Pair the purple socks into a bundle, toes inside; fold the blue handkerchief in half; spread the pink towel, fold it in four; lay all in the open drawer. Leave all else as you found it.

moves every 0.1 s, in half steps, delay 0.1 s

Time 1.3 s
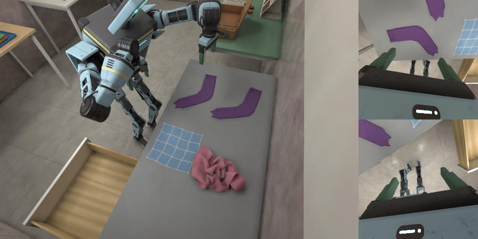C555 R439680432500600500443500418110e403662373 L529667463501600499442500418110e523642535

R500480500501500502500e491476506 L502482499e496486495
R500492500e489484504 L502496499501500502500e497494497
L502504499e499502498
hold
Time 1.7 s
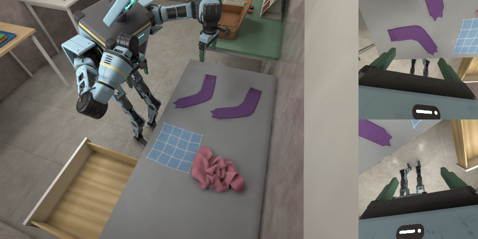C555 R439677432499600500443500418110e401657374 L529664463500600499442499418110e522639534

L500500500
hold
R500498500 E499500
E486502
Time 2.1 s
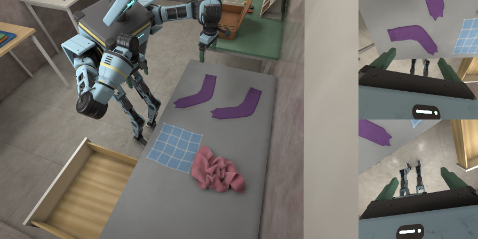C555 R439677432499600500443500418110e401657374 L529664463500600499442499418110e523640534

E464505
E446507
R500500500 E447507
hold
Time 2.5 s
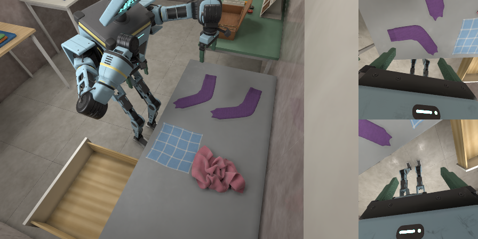C555 R439677432499600500443500418110e401657374 L529664463500600499442499418110e523639534

hold
hold
hold
hold
hold
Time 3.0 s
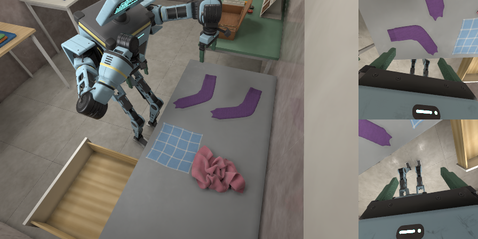C555 R439677432499600500443500418110e401657374 L529664463500600499442499418110e523639534

hold
B502501500
B511503499
B526506497
B540509495
B550511494
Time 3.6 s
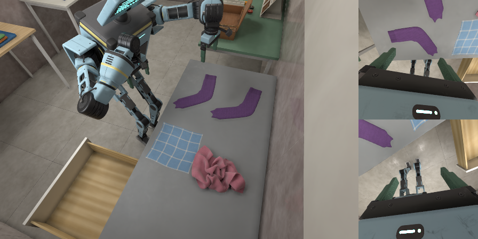C555 R442677431500600500443500418110e405657373 L532663461501600499442500419110e527639532

B555513494
B556513494
B552512494
B543510495
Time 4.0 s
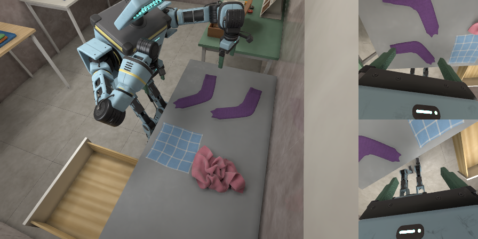C555 R464677420499600500441500419110e425657364 L555664449500600499440499420110e549639521

B530507496
B515504498
hold
hold
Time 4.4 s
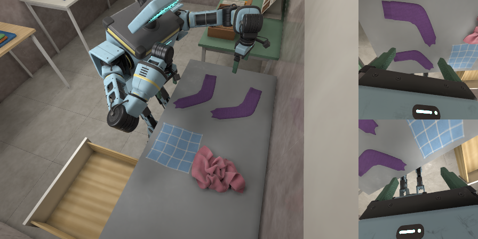C555 R477678413499600501440500420110e436657358 L569665442500600500439499420110e563639514

hold
hold
hold
hold
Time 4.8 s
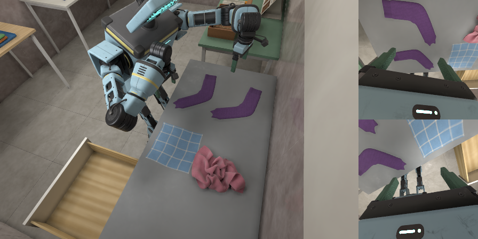C555 R476677414499600500440500420110e436657358 L567664442500600499439499420110e563639514

hold
hold
hold
hold
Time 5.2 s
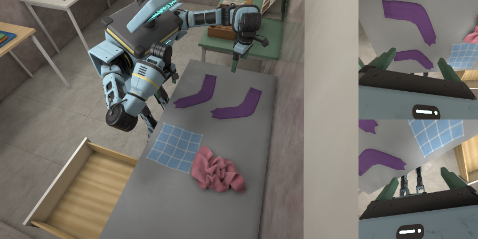C555 R476677414499600500440500420110e436657358 L567664442500600499439499420110e563639514

hold
L496500498498500501500
L492502493496500505500
L486506488493498508500e501500502
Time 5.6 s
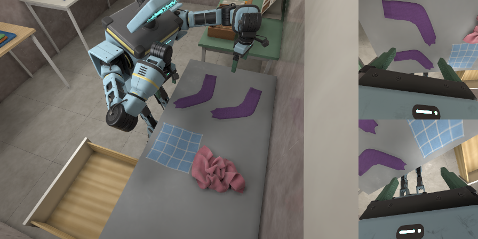C555 R476677414499600500440500420110e436657358 L567664442500600499439499420110e563639514

L481508484493498510500e501500504
L477506480490496513500e501502502
L471508475488496517500e502504499
L464506472486494521500e502502506
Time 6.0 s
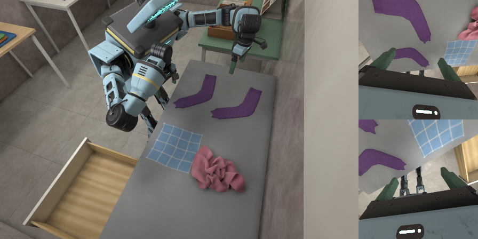C555 R476677414499600500440500420110e436657358 L563666439492599493441490420110e563640514

L459506469485492526500e502502506
L453500465483490530500e502504503
L449498463483488533500e504510505
L445492461482486536500e504510505
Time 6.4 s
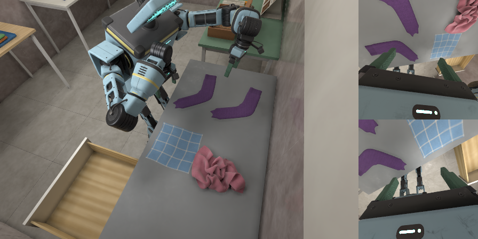C555 R476677414499600500440500420110e436657358 L556666433477596483448473419110e563640515

L443484461483484540500e503506508
L443478458484480545500e503506508
L446472455486476551500e503508508
L451462455487472555500e504512509
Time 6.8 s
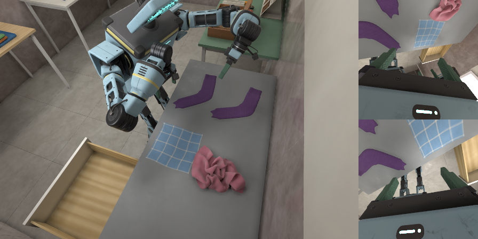C555 R476677414499600500440500420110e436657358 L542664423452581466472449419110e564642516

L458456454489470558500e504512509
L468450454491466562500e504508509
L479444453493464568500e505512514
L495444451499460571500e504510509
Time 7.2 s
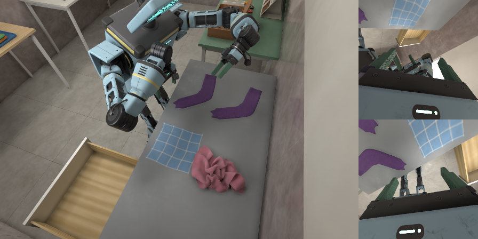C555 R476677414499600500440500420110e436657358 L533654413433552447515439422110e565644518

L513446450503458573500e504512509
L531446451505456576500e504512512
L551462454510454580500e505516514
L567472457515452579500e504510512
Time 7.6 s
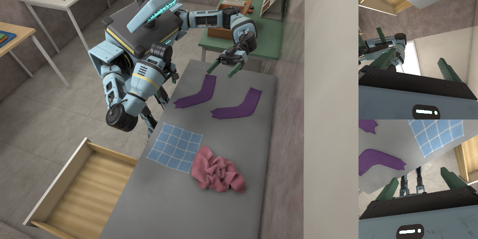C555 R476677414499600500440500420110e436657358 L535642403434515426566464434110e566646520

L577490459517452580500e504512512
L583498464519454578500e502502506
L584514469522456576500e501498504
L582518476524456572500e500492503
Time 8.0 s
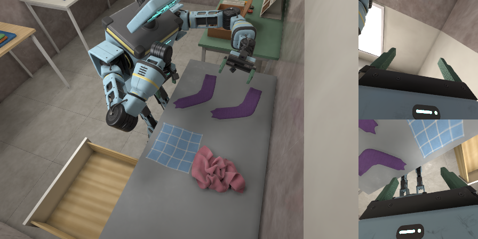C555 R476677414499600500440500420110e436657358 L551639394462494408590520462110e566647522

L578534484527456572500e499490506
L574546492529456571500
L570564500529456568500e497484500
L564574509531456564500e498492501
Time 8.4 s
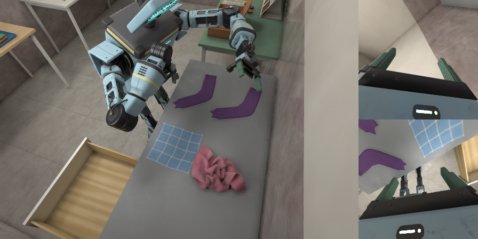C555 R476677414499600500440500420110e436657358 L568646390496502400571570498110e566645522

L556586521533458563500
L547594532535458563500
L535594543536458561500
L523594550538458557500
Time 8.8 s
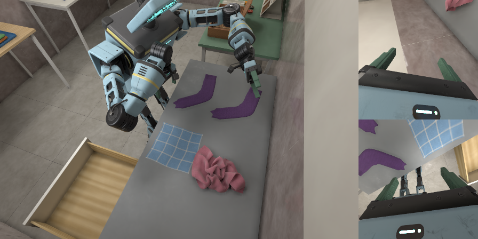C555 R476677414499600500440500420110e436657358 L581664394520530407525591534110e566643522

L515594559538458554500e497486500
L515592576541458547500e497482510
L529588601543460540500e501488522
L544578622543462533500
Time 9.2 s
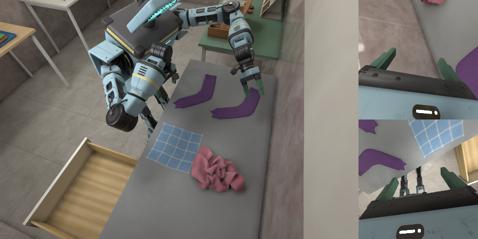C555 R476677414499600500440500420110e436657358 L585685407527564428475577559110e565640524

L550568635542466526500
L545558639538470521500
L534550635536474521500
L522544626534476522500e503504543
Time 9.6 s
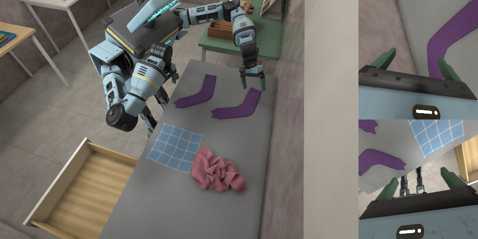C555 R476677414499600500440500420110e436657358 L593698431527585454447552567110e567640533

L512536616531480521500e499496538
L506528604527484520500
L499522591523486520500
L494522582522488519500
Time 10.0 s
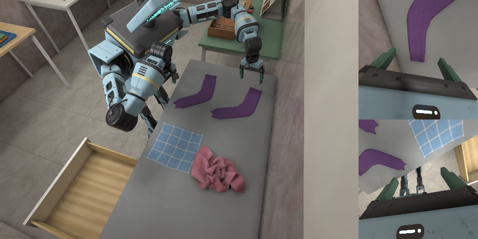C555 R476677414500600500440500420110e436657358 L597707460516597482428524565110e566641543

L493514568516490515500
L492510556512492513500
L493508543511494512500
L494504532509496508500
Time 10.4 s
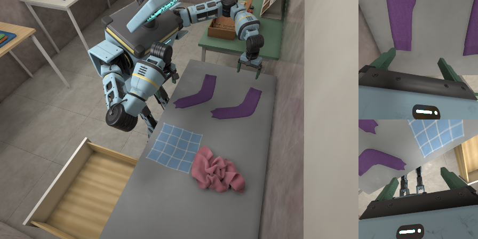C555 R476677414499600500440500420110e436657358 L595711476504600495421506561110e566642549

L496502518506498505500
L499502508
hold
L500500500
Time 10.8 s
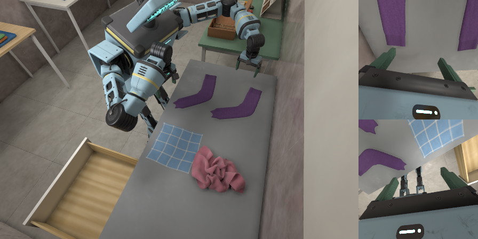C555 R476677414499600500440500420110e436657358 L594712480500600500420500560110e566643551

hold
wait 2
R501500504503502500500
R503502510504504502500
R506504515508506504500
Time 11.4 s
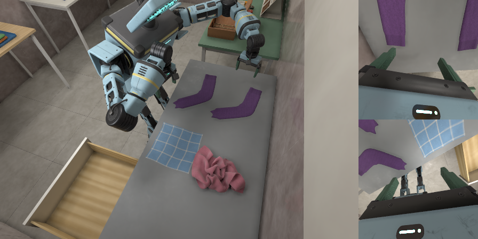C555 R476677415499600502439501421110e436657358 L594712480500600500420500560110e566643551

R507504522512508506500e506498501
R509504528515512506500e506494501
R511502534518516507500e511494504
R514502542521520512500e514496505 Le500492500
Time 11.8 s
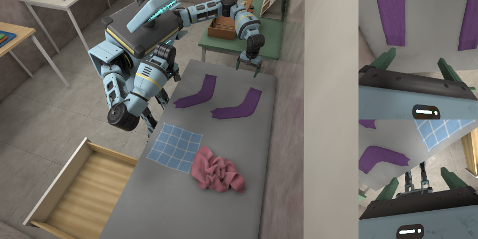C555 R478678420495599511433505426110e438657359 L594712480500600500420500560110e566643551

R516502548524524515500e514494505
R517502552526528515500e516498508
R521500557529530518500e515498506
R526496561530534523500e519496508
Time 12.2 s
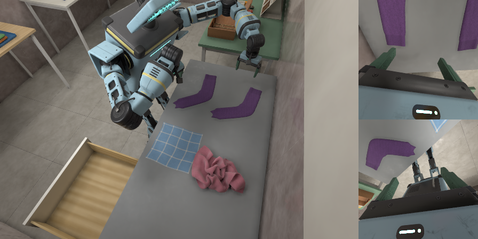C555 R481679429489596527422508438110e441656360 L594712480500600500420500560110e566642550

R531492564530540527500e523496510
R536490568531546531500e523494510
R543488567532550536500e524494512
R552484566532552539500e525492514
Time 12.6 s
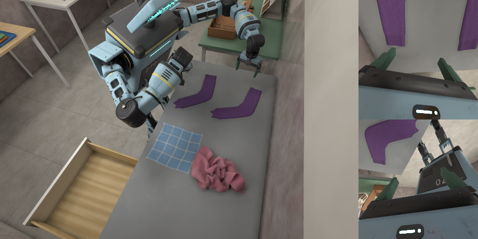C555 R488677445482582555405499470110e446655362 L594712480500600500420500560110e566642550

R561484561533556543500e522492513
R573484557532562549500e522492513
R587486549531566551500e524492515
R601490541529570555500e524490515
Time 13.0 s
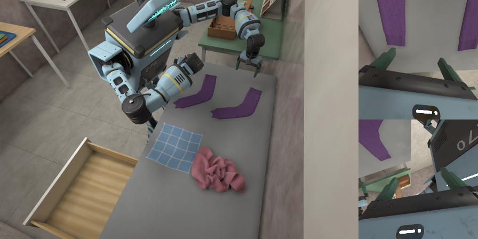C555 R503674458486560578406467509110e451653365 L594712480500600500420500560110e566642550

R613496530531572557500e526490518
R623504517530576560500e526492518
R633510500531578561500e523490518
R638516484535580559500e524492519
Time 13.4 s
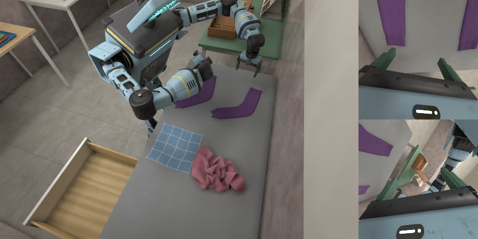C555 R528673464510541591445426540110e458650369 L594712480500600500420500560110e566642550

R640514469538582557500e524496519
R632504466545578553500e519504516
R610486470554568545500e518510514
R583468480558554534500e512520509
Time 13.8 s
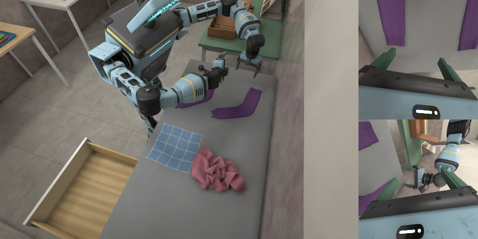C555 R556675458547526584504404527110e463650374 L594712480500600500420500560110e566642550

R557456489558542527500e508530504
R541454494555534523500e503536500
R533460490551530524500e504536502
R535472483546528528500e505532504
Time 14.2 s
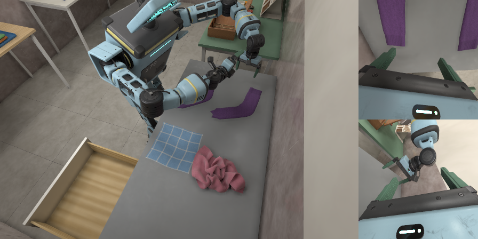C555 R568667456568506573527405482110e465655375 L594712480500600500420500560110e566642550

R538494477542530536500
R541518471537534542500
R540536467530536550500e511500512
R535558463525536556500e514492515
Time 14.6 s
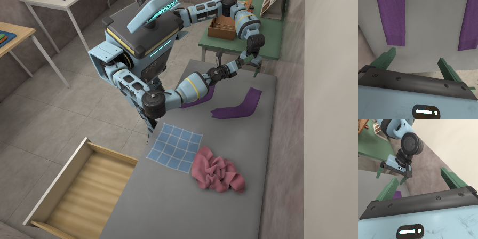C555 R577667450582508556543426448110e467659376 L594712480500600500420500560110e566642551

R525572464519536561500e515482516
R512580463515538564500
R497582467513538563500
R484576469511536562500
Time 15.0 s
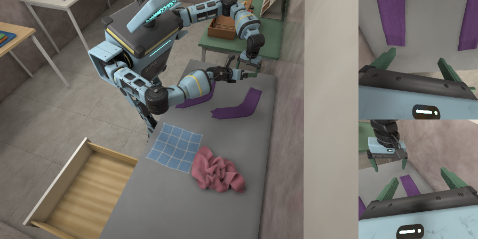C555 R581683443584541536553458426110e470656380 L594712480500600500420500560110e566642550

R471572475507532560500e513470518
R460566477505530556500e513470518
R453556481504530555500e510472517
R447548483503528553500e512474519
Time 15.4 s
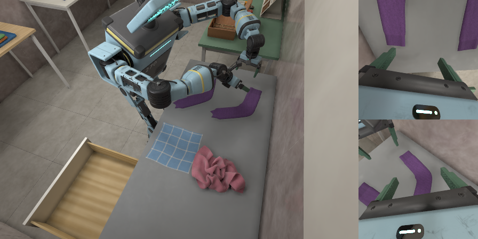C555 R574698437566573521546484412110e473651384 L594712480500600500420500560110e566642550

R444540485500526550500e512476519
R443532488499524546500e512478519
R445524487497522542500e508478517
R448514487496520538500e508478517
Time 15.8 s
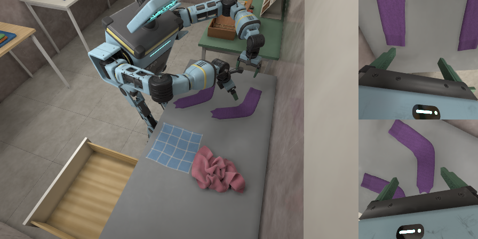C555 R562706434539591511531498405110e475646387 L594712480500600500420500560110e566642550

R449510489497518535500e505482514
R454506489496516531500e504484512
R458502491495514526500e505482514
R464498492495512524500
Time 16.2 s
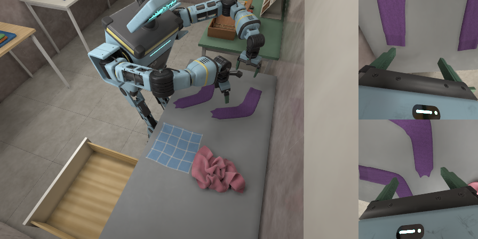C555 R551708431516599504518501402110e476642390 L594712480500600500420500560110e566642550

R471496495497512520500
R476500495496508515500
R482498496497506512500
R486498498499504508500
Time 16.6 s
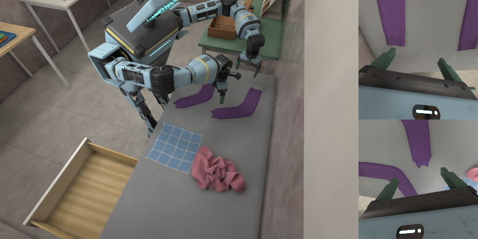C555 R545707430503600501511500401110e477640392 L594712480500600500420500560110e566642550

R492498499498502504500
hold
R500500500500500500500
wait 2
R506514498500500500486e504502505 L522510493500496500486
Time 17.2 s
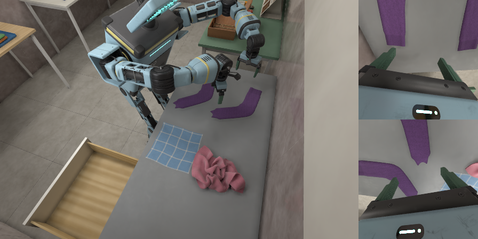C555 R544707430500600500509500400110e477639392 L594712480500600500420500560110e566642550

R511528494500500500467e509510508 L548518487500492500467
R516538491 L561526481500488500500
R517542490500500500464 L566526478500488500467
R514546492 L566532478500488500500
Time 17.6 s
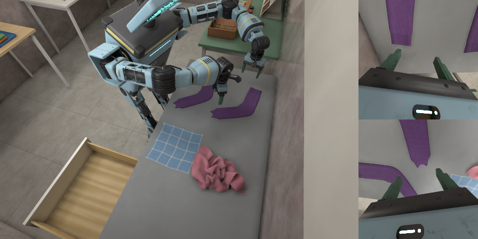C555 R545711429500600500509500400087e479641393 L601714479500600500418500557084e567644544

R515544494500500500490 L562532479499488498492
R515550496 L542540483499490498500
R513558498 L522550486
R512556499 L507552490
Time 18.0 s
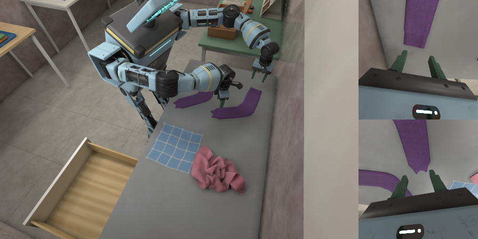C555 R549721428500600500509500400056e481649395 L614721474499600500413500549055e568652532

R510546500e510524513 L500546493e501518484
R506526501 L496528495
R500510500
hold
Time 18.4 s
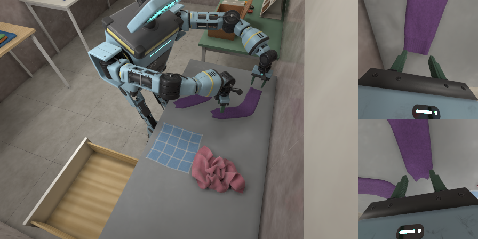C555 R551732428500600500509500400056e483655398 L616732472500600500412500548055e568656529

R500500500
R500504500 L502504499
R496522498500502500500 L501524492500502500500
R490542497500504500500 L499544486500504500500
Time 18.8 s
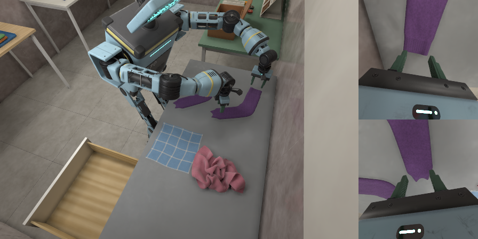C555 R551732427500600500509500400056e483655398 L616732471500600500412500548055e568656528

R490550497500504500500 L499552486
R495546496500504500500 L500546490500502500500
R497532500 L499530496
R500514500 L500514500
